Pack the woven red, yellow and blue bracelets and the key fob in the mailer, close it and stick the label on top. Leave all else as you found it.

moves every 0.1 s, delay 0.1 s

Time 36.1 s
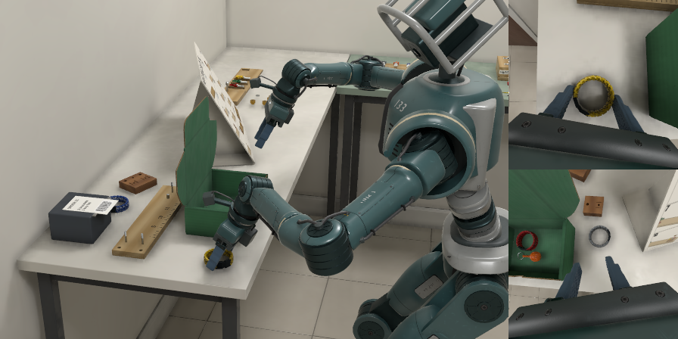C525 R505704737454589499498500600043e585672787 L482734636460590520544500590067e535681557

L500497500
L500484500
L500469500500500500504
L500458505
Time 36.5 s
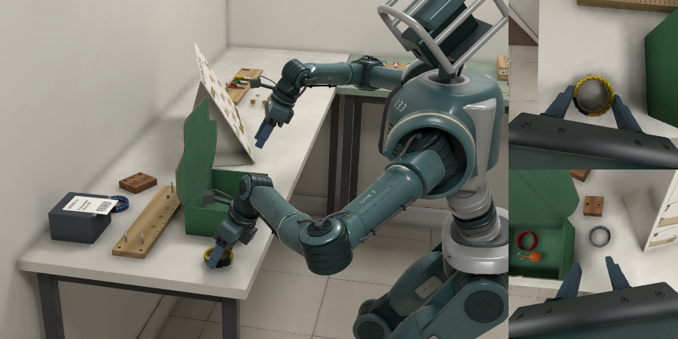C525 R505704737454589499498500600043e585672787 L482730636460589520544500590066e535679556

L500454512
L501462527499499500500
L501473541500498500500
L501483550500498500500e471497544
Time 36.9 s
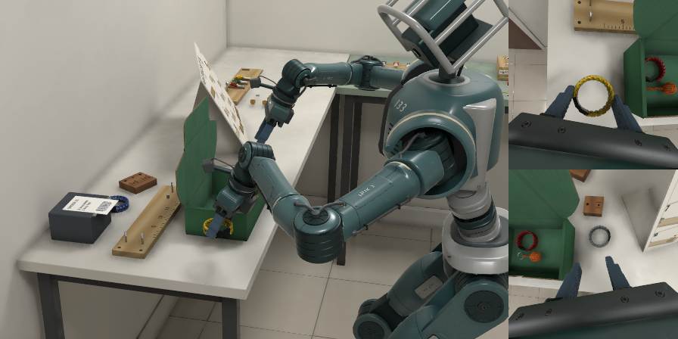C525 R505704737454589499498500600043e585672787 L482713644460590519544500590066e527675565

L501489553500498500500e473497548
L502494554500498501500
L502497556500498500500
L502500555500497500500
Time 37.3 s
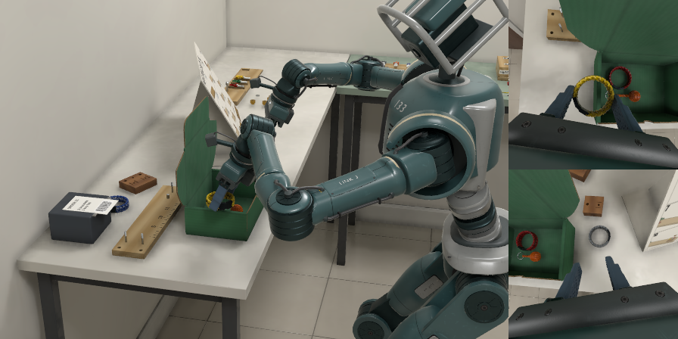C525 R505704738454589499498500600043e585672787 L483709666459590518541500591066e517675586

L502501556
L503502555501498501500
L503503553501498500500
L502502549500498500500
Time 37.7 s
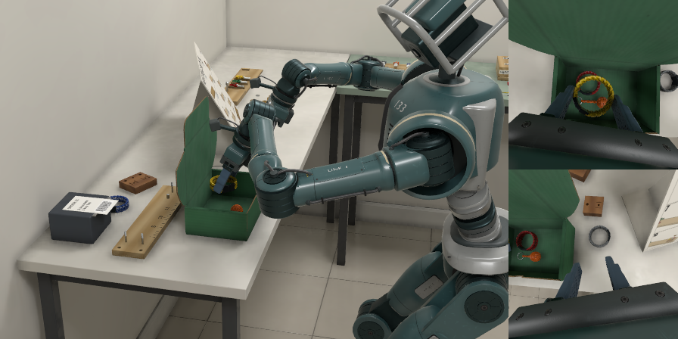C525 R505704737454589499498500600043e585672787 L484710689459590516537500593066e514675609

L501502541500498501500
L501502524
L500501508
hold
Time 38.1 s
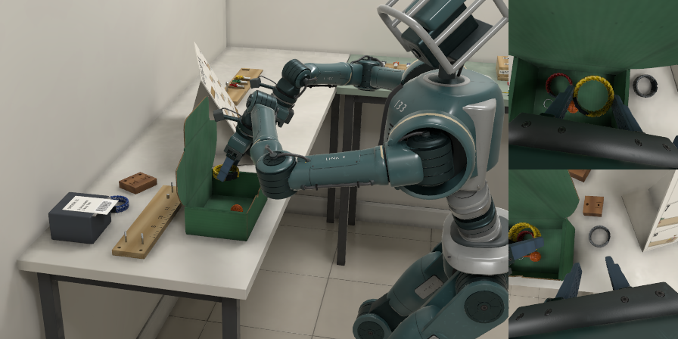C525 R505704738454589499498500600043e585672787 L484710703458589515535501594066e515674621

hold
L498513500
L496526501
L495535501
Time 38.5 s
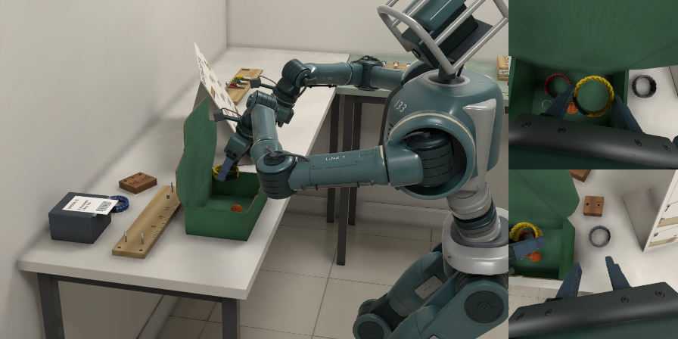C525 R505704738454589499498500600043e585672787 L484714703458589516535500594066e516676621

L494535501
L495533501
L497528501
L498520500
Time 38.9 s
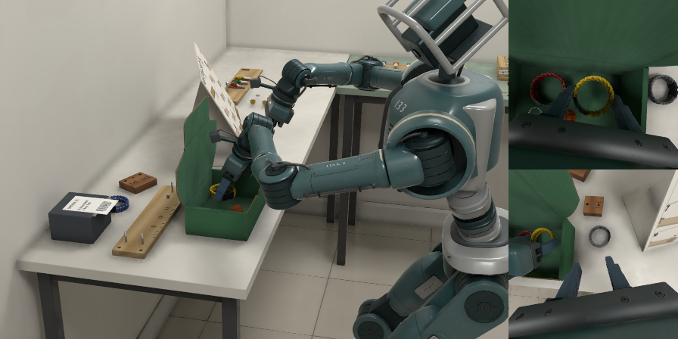C525 R505704738454589499498500600043e585672787 L481728704458589515535500594066e518682621

L499514500500500500511
L499508500
hold
hold
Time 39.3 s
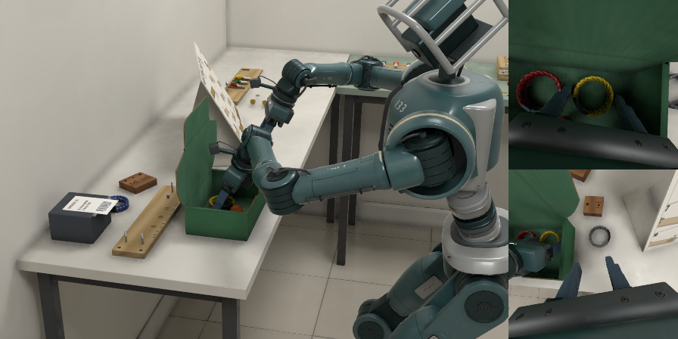C525 R505704738454589499498500600043e585672787 L481733704458589516535500594077e518684622

L500497500
L502485500
L504470499
L505459499
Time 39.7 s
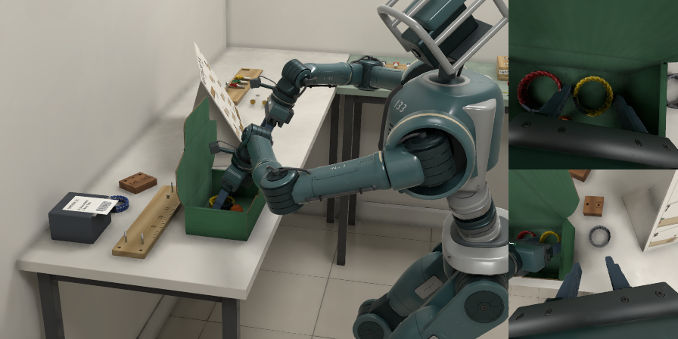C525 R505704738454589499498500600043e585672787 L481729704458589516535500594077e517681621

L506455496500500499517
L506458486500501499500
L505467472499502499500
R500500500 L503480459499503499500
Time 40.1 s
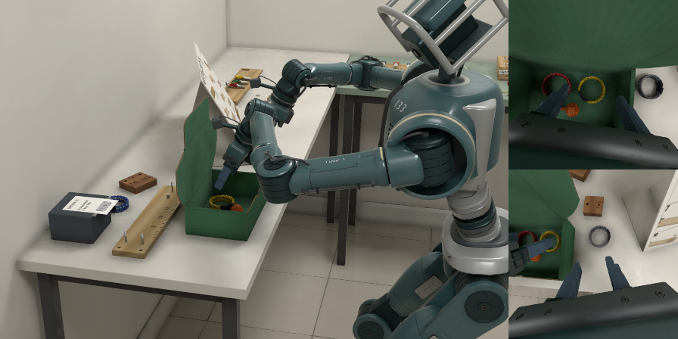C525 R505704738454589499498500600043e585672787 L484712700459590516536500593092e514674615

L501490451499504498500
L498497447499505498500
L494498447499505498500
L491498448499504498500
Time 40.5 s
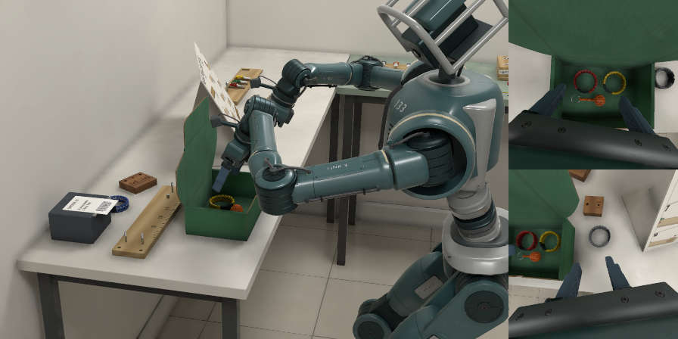C525 R505704738454589499498500600043e585672787 L484707679461591517542500591094e515674594

L489496447498504498500
L488497448498504498500
L487497448499505498500
L486497449499505497500
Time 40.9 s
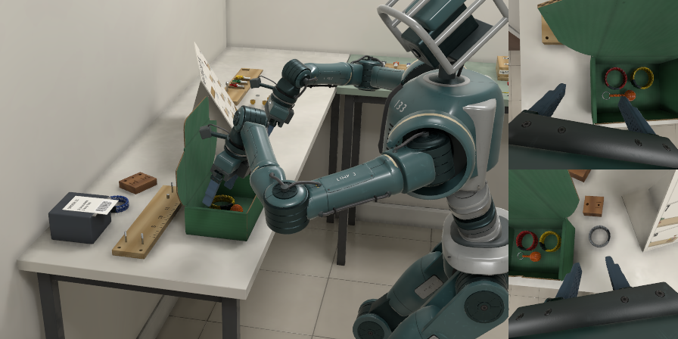C525 R505704738454589499498500600043e585672787 L479706657465592518547501588094e521673575

L485496448499504498500
L485496448498504498500
L486496448498505498500
L486497449499505498500
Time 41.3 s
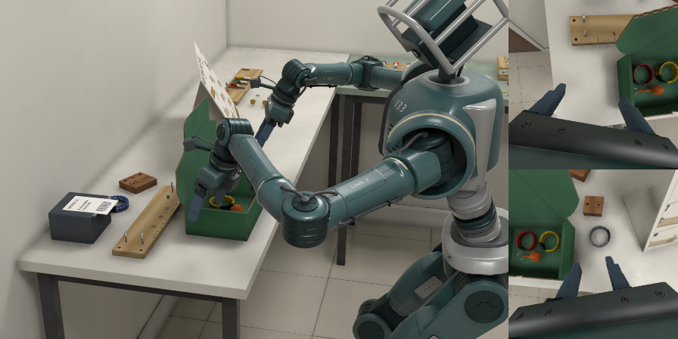C525 R505704738454589499498500600043e585672787 L473704636469593519553501585094e528670561

L486497449499504498500
L486497449499504498500
L486496449499504498500
L485496449498505499500
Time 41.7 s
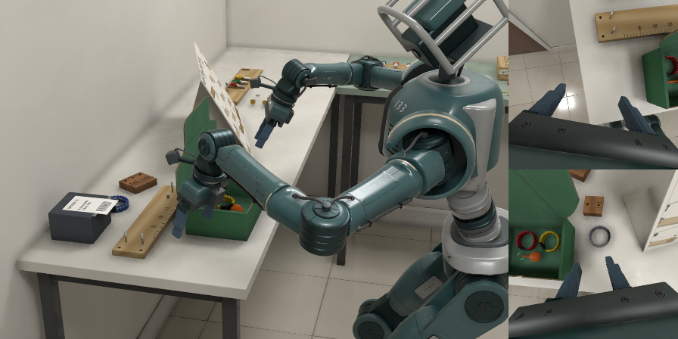C525 R505704738454589499498500600043e585672787 L467703614473594520559500581094e536668552

L484496449498505499500
L482496450499504498500
L481497452499504498500
L477497452499504498500
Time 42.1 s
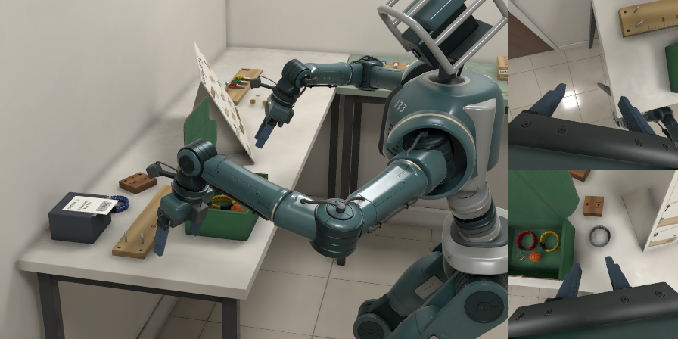C525 R505704738454589499498500600043e585672787 L460701593476595520564500577094e538666550

L475496454499505499500
L475497460498504499500
L478498467498503499500
L487499481
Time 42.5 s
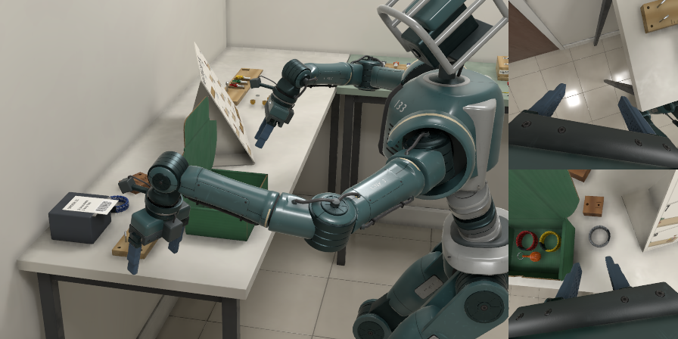C525 R505704738454589499498500600043e585672787 L450700575480596520568500573094e532664555

L495499493
hold
hold
hold
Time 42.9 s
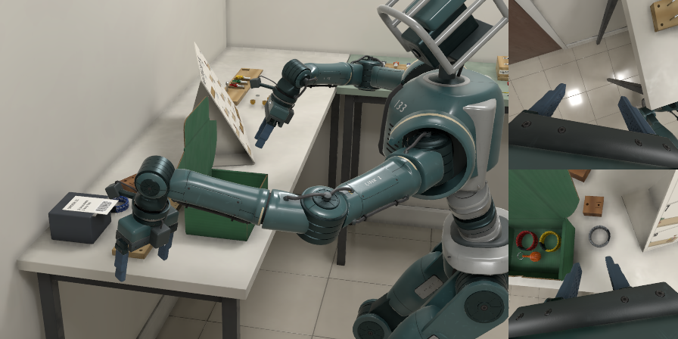C525 R505704738454589499498500600043e585672787 L448699571480596519569500572094e531664556

hold
B500501498
B500503493
B499508485
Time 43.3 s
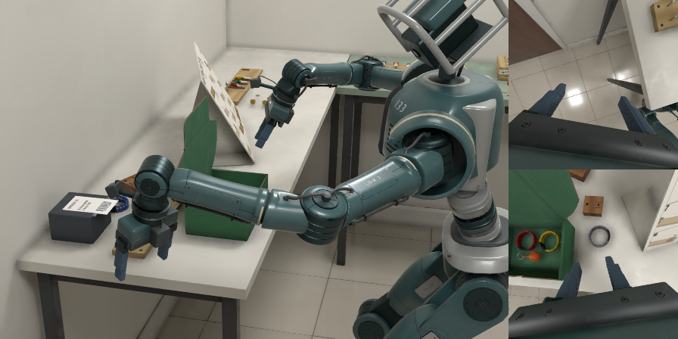C525 R506704738454589499499500600043e586672787 L447699572480596519569500572094e531664556

B499512477
B498517469
B498520462
B498524455
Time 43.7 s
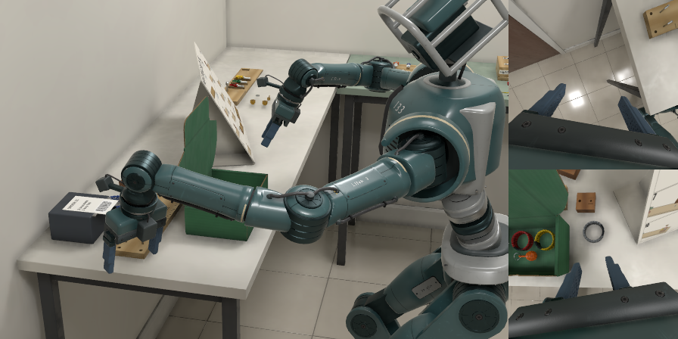C525 R512704741455589503507500600043e596672783 L439700581482596521575500566094e521664558

B498527448
B498530442
B498533438
B498535434
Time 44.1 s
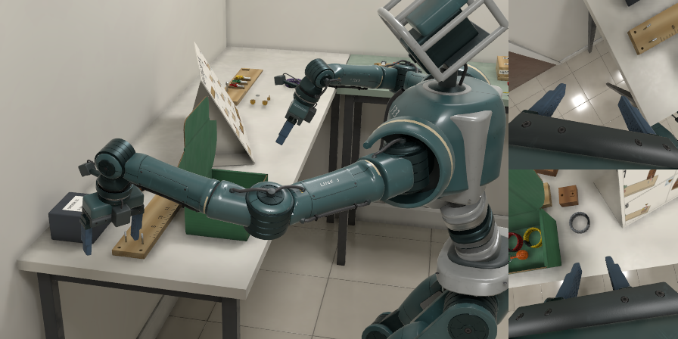C525 R524704745456589511523500597043e614672772 L426699598485596523585500553094e503664562

B498537429
B498538427
B498539426
B498540424
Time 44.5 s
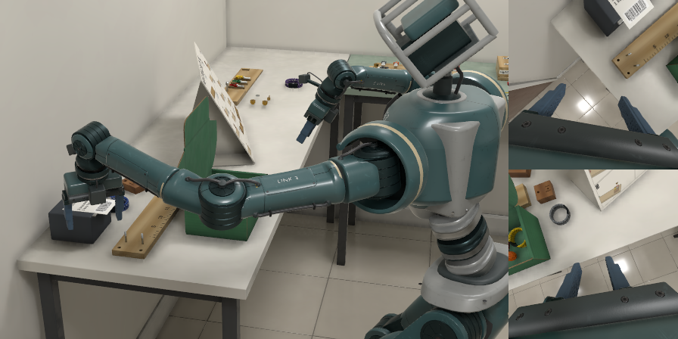C525 R540704746459589520543500590043e634672755 L414699624491596526594500533094e482664573

B498540425
B498540424
B498538427
B498537429
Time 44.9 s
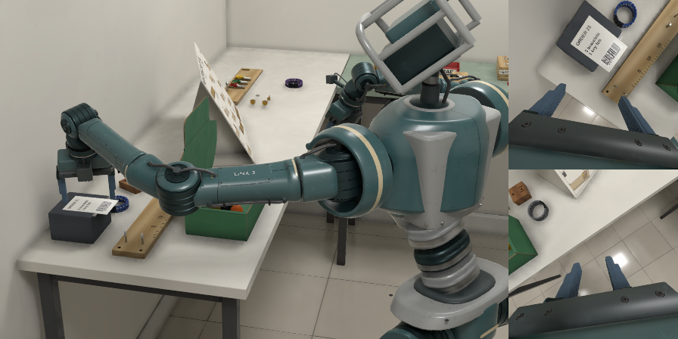C525 R557704745464589528562500578043e651672732 L407699653497596527599500512094e462664588

B498535433
B498533437
B498531441
B498528448
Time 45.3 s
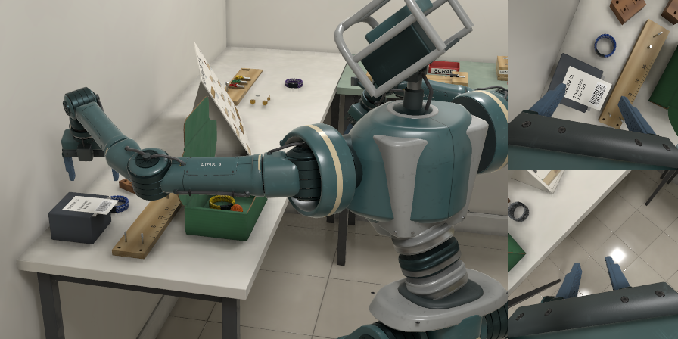C525 R571704740470589535576500565043e661672710 L407700679502596527600500493094e448664604

B499524454
B499521460
B499517467
B498513475
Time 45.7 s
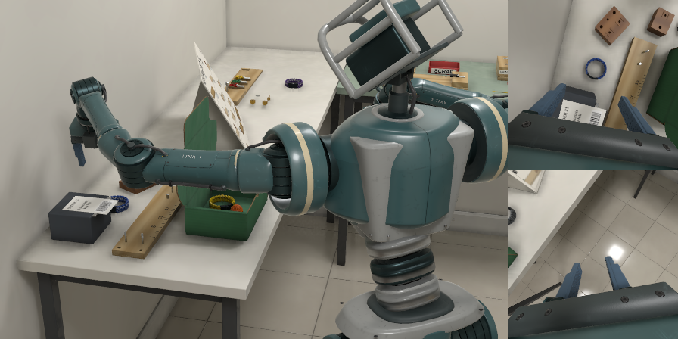C525 R579704736474589538583500556043e665672696 L409700695505596527598500481094e441664616

B499509483
B499505492
hold
hold
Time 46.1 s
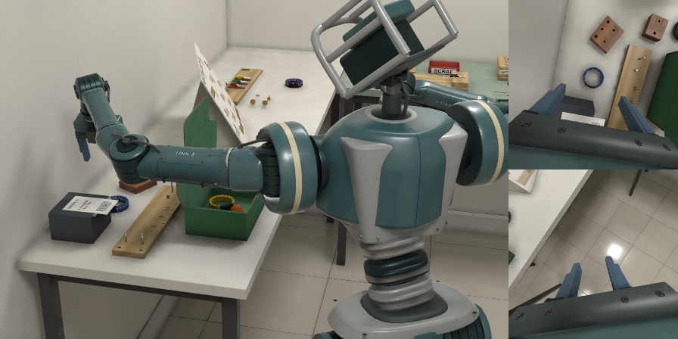C525 R581704735476589539585500553043e665672692 L409700699506596527598500478094e440664619

hold
hold
hold
L501512502
L502524505
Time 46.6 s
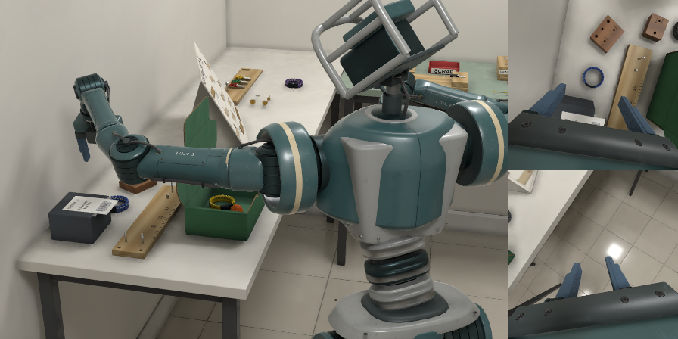C525 R582704735476589539585500553043e665672692 L409700699506596527598500478094e440665619

L503534508500501500500
L503537509
L503538508500501500500
L503536507500501500500
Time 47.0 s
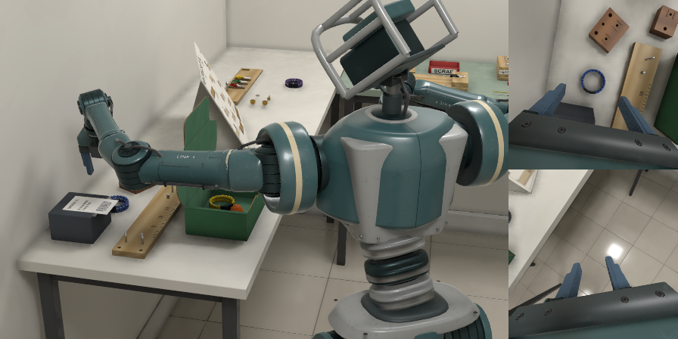C525 R582704735476589539585500553043e665672692 L411714702506596527597500477094e441670621

L502532506
L501526504
L501522503
L501521502
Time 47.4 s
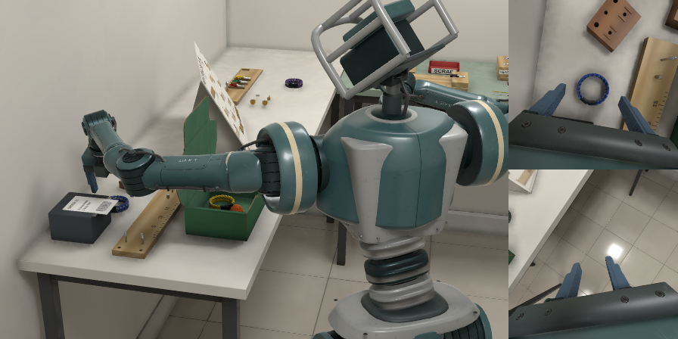C525 R581704735476589539585500553043e665672692 L412727704506596527597500477094e443674623

L501519503
L501517502
L500510502
hold
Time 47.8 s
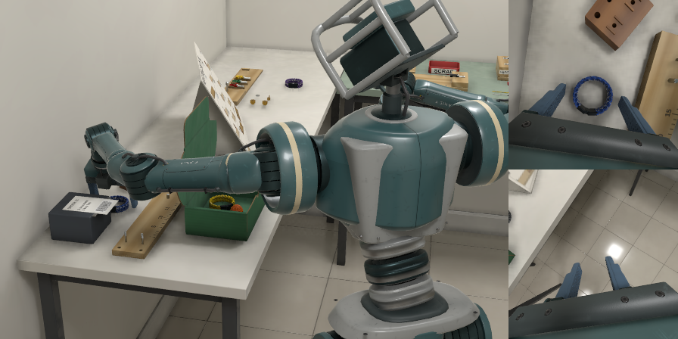C525 R582704735476589539585500553043e665672692 L412734705506596527597500477094e444677625

hold
L500499500500500500465
hold
hold
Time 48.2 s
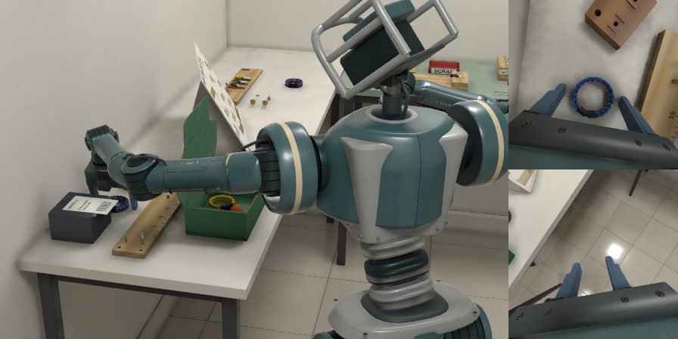C525 R582704735476589539585500553043e665672692 L412734705506596527597500477086e444677625

hold
hold
hold
L500498500
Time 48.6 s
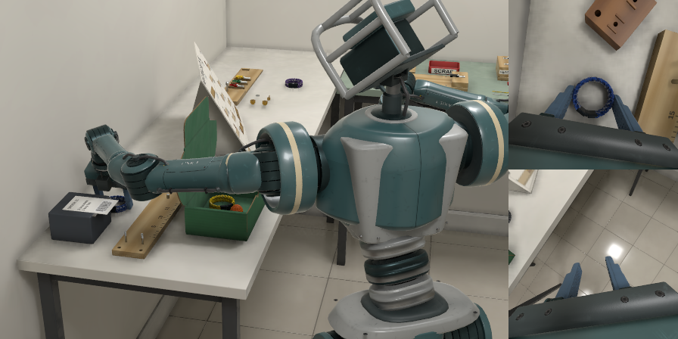C525 R582704735476589539585500553043e665672692 L412734705506596527597500477066e444677625

L500487500
L500474500500500500504
L500464499
L501460498
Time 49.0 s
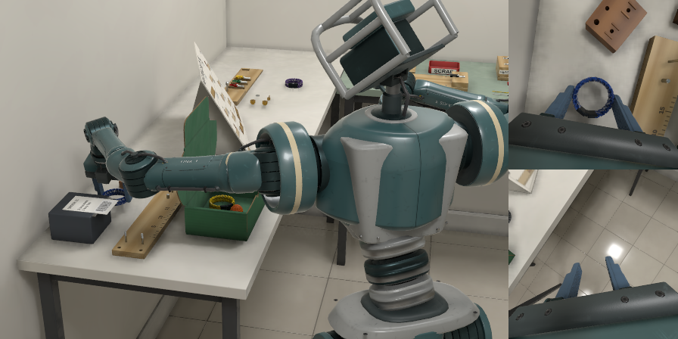C525 R582704735476589539585500553043e665672692 L412725705506596527597500477066e443673624

L505459495
L509460490
L514466485
L515474484
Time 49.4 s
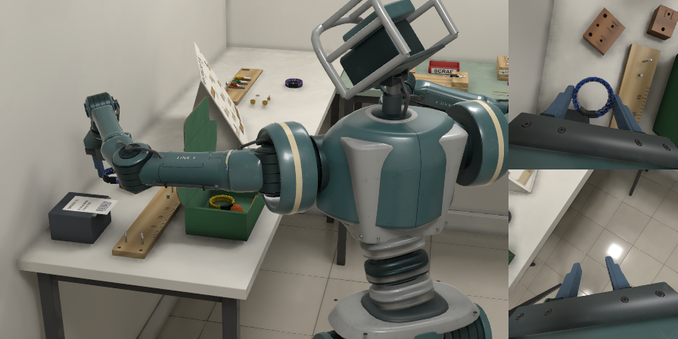C525 R582704735476589539585500553043e665672692 L415709701506596527597500477066e440668618

L510485490
hold
L500500500
hold
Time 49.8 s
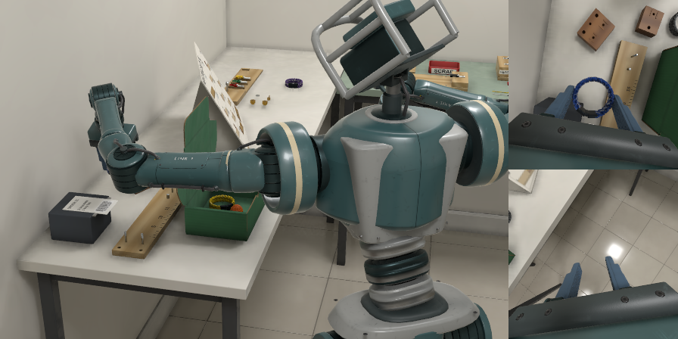C525 R581704735476589539585500553043e665672692 L418705699507596527597500477066e439667615

hold
B500498504
B501494511
B501490519
B502486527
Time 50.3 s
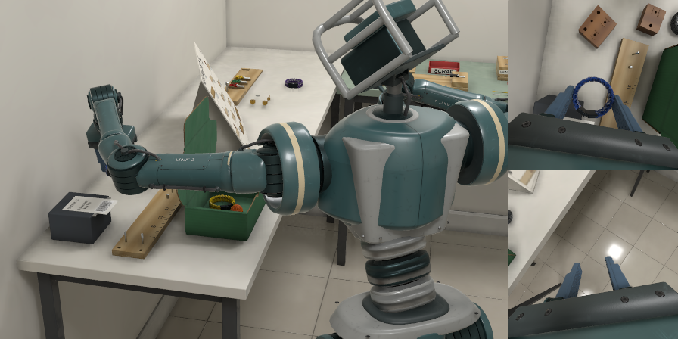C525 R580704736475589538583500556043e664672696 L417705695506596527598500479066e440667612

B503482535
B504477542
B504474549
B504471555
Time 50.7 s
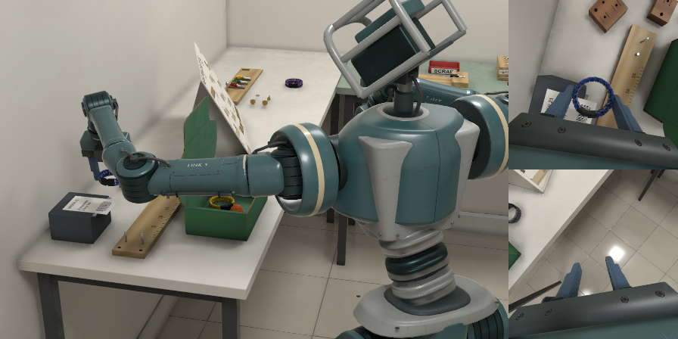C525 R572704740470589535576500565043e661672710 L415706681503596527600500491066e448667600

B505469560
B506466565
B507464569
B507463571
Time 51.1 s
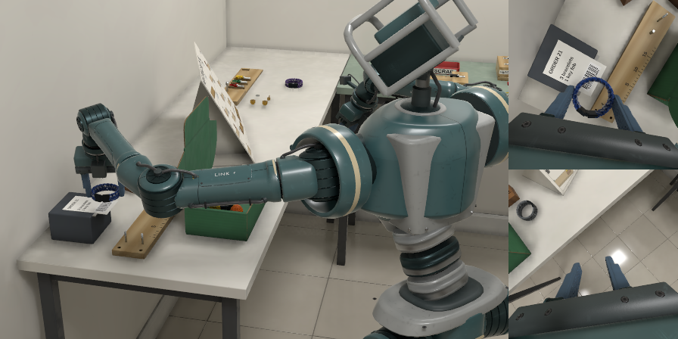C525 R558704744465589528562500578043e651672731 L415705657497596527600500510066e462667584

B507462573
B507461575
B507461575
B507461575
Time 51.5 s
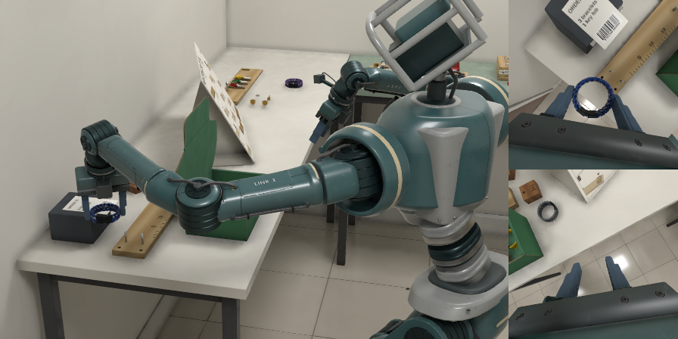C525 R541704746459589520544500590043e635672754 L421705630491596526595500531066e483667569

B507462573
B507463572
B507465568
B506466565
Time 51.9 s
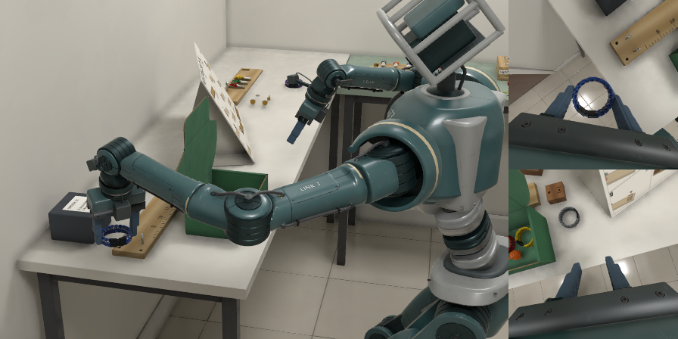C525 R525704745456589511524500597043e615672771 L432705605486596524586500550066e505667559

B505469559
B505472555
B504474550
B503478542
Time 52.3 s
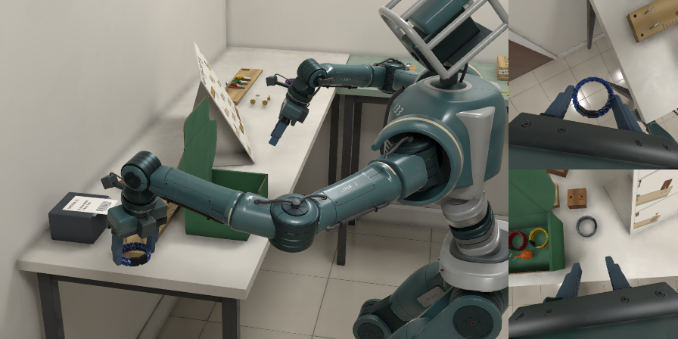C525 R513704741455589504508500600043e597672782 L443705588483596521577500564066e523667554

B503482535
B503485528
B502489520
B500494511
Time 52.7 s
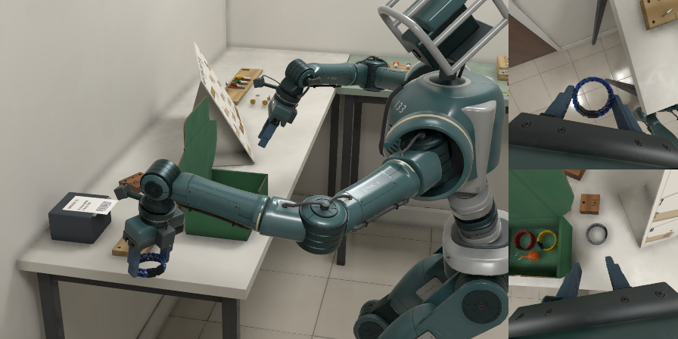C525 R506704738455589500499500600043e587672787 L450706580481596520571500570066e533667553

hold
hold
hold
hold
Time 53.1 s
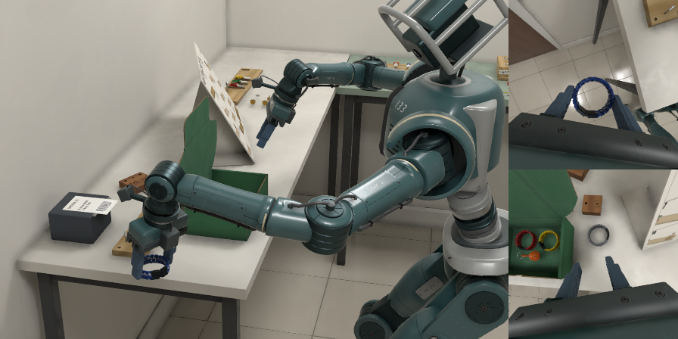C525 R506704738454589500499500600043e587672787 L451706580481596519571500571066e534667553

hold
L509500514500498500500
L519501529500497501500
L526502541501496501500
L527502546501495501500
